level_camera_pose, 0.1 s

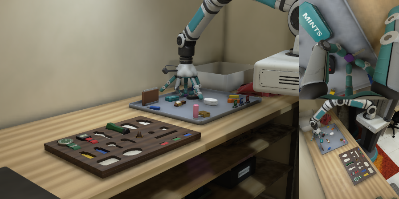R 163 390 1652, 0 100 0, 68 0 74, 34, tips 0 -25 133, 113 -36 129, 15 20 133, -15 20 133, -113 -37 129. Base. Camera 1179, 0 24 97, 100 1 0
R541598663500600500568500574034t500500500i500500500m500500500r500500500l500500500 B500500500

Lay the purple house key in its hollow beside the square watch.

R541598663500600500568500574025t500505500i499501501m497496500r503496500
